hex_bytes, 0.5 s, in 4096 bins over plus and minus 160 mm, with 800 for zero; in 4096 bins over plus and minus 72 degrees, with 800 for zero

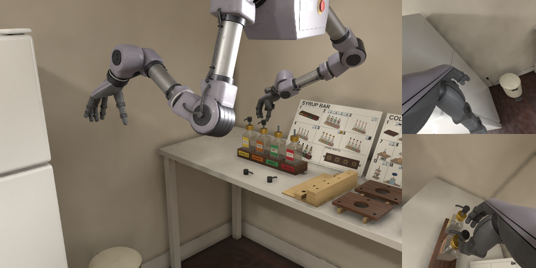R 282 480 1833, -11 99 -1, -42 -4 91, 43, tips 15 18 124, 23 76 125, 5 75 125, -11 40 66, -27 38 59. L -292 307 1212, 0 100 0, 82 0 -57, 96, tips 15 12 123, 26 -105 124, 5 -106 125, -16 -106 122, -40 -102 103. Base. Camera 703, -1 29 96, 100 4 0

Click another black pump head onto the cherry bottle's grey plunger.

B7857E9C48597D85308A9800800800800800800800800800800800800800800800800800800800800800000800800800800800800800800800800800800800800800800800800
